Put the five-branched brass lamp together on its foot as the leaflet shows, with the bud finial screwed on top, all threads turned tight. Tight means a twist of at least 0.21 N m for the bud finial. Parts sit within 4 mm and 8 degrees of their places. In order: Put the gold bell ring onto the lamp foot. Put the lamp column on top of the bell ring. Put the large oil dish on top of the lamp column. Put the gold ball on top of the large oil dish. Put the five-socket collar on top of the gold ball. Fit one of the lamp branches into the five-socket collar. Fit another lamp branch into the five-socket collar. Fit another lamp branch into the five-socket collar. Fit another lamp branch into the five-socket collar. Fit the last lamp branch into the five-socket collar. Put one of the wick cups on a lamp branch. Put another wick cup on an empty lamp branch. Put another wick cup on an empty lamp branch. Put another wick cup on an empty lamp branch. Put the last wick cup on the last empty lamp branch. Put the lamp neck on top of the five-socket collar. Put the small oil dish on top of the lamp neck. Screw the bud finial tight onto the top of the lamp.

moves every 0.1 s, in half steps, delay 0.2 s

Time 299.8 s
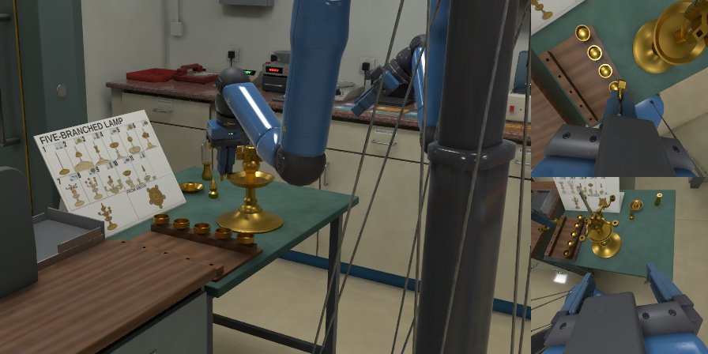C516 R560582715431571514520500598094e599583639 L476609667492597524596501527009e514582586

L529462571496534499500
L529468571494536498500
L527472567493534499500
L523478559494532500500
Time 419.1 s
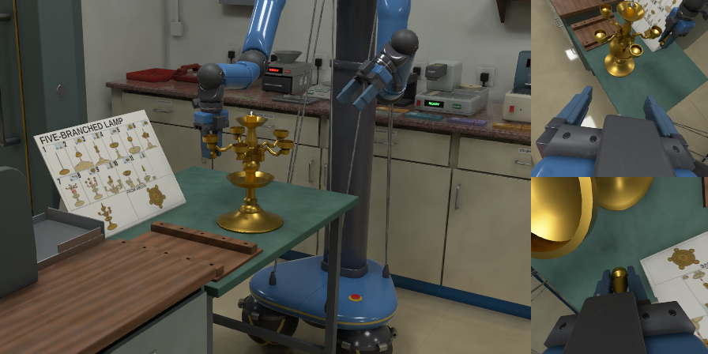C516 R461620746501600500434500425029e490566821 L556581730433571477468500595094e599583811

R513414451500452500500
R515418452500450500500
R519420450500448500500
R523422451500446500500
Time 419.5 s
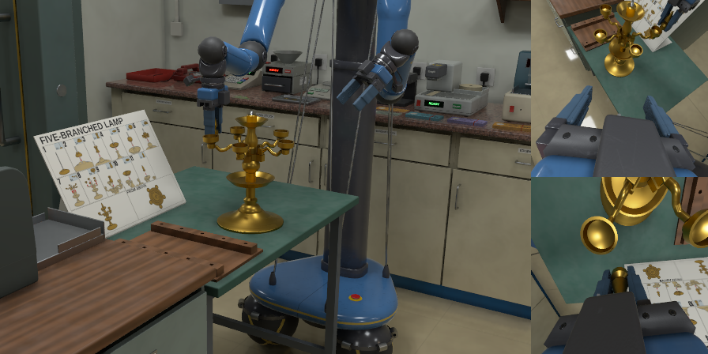C516 R464601735501600500466500406029e488557810 L556581730433571477468500595094e599583811

R526426451500446500500
R532432453500444500500
R534438453499444502500
R539446454498442499500
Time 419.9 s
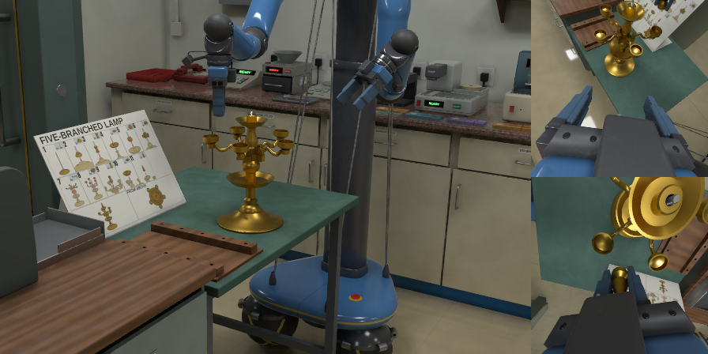C516 R470585724500600501507501400029e490545799 L556581730433571477468500595094e599583811

R542452457498442499500
R546462461500442500500
R548470465499440502500
R550482469498440499500
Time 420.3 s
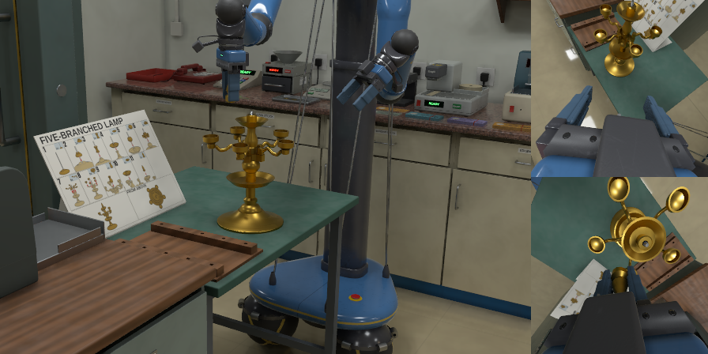C516 R479575715500600501550501413029e494533791 L556581730433571477468500595094e599583811

R547494472498444499500
R538504480500454500500
R526508488499466502500
R514508496500480500500
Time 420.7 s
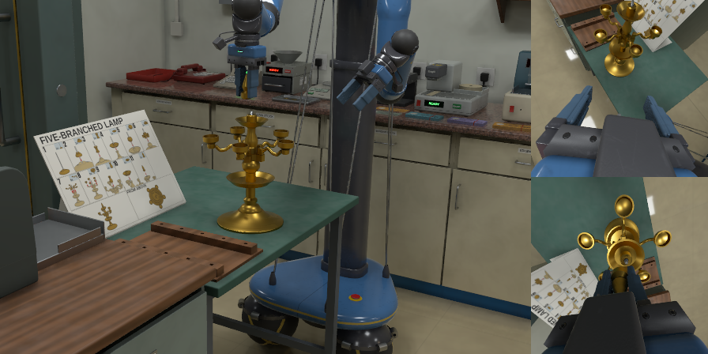C516 R489574709500600501581500441029e498526787 L556581730433571477468500595094e599583811

R506506500500488500500
hold
hold
hold
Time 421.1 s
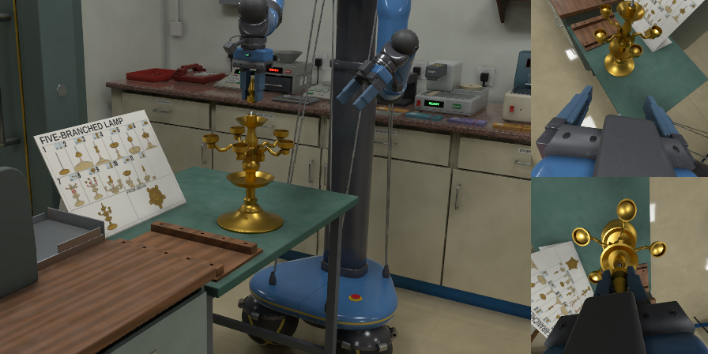C516 R491575708500600500587501450029e500526787 L556581730433571477468500595094e599583811

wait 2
R500502500
R500504500498500499500
R500506500
R499506502
R499506502
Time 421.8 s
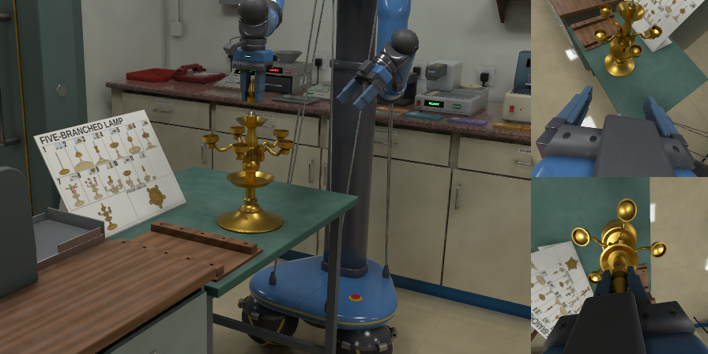C516 R491576708500600500587500450029e499527787 L556581730433571477468500595094e599583811

R500506500
R502508501
R502508501
R500508500
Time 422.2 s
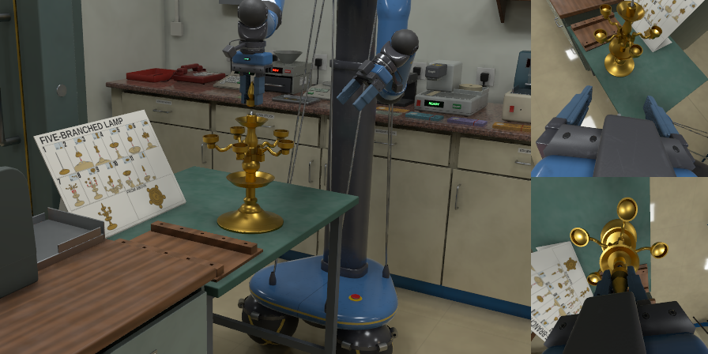C516 R491578708500600500587500450029e499527787 L556581730433571477468500595094e599583811

R500506500
R500506500
R502508501
R500508503
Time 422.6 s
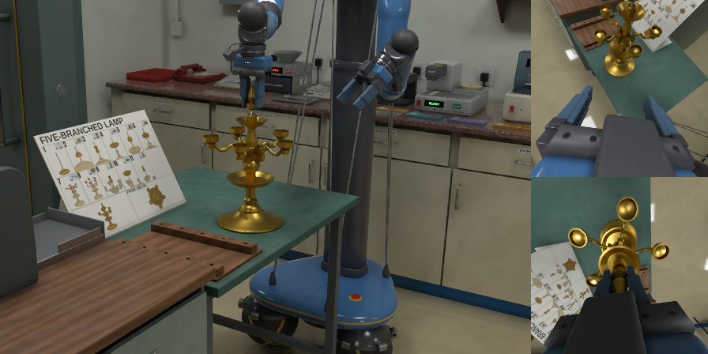C516 R491580708500600500587500450029e499527787 L556581730433571477468500595094e599583811

R500508503
R502508501500500500500
R502504501
R502504501
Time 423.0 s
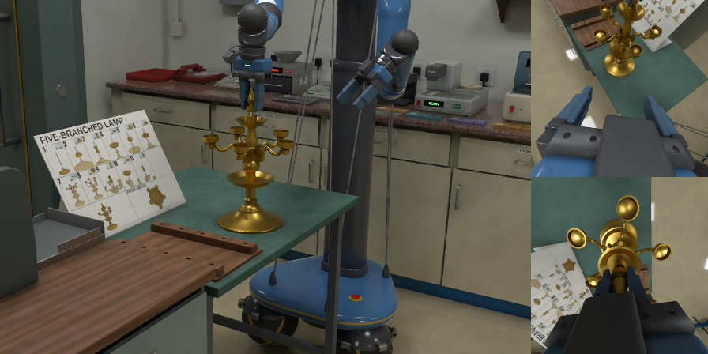C516 R491582708500600499587500450029e499528788 L556581730433571477468500595094e599583811

hold
R500498500
R502498501
hold
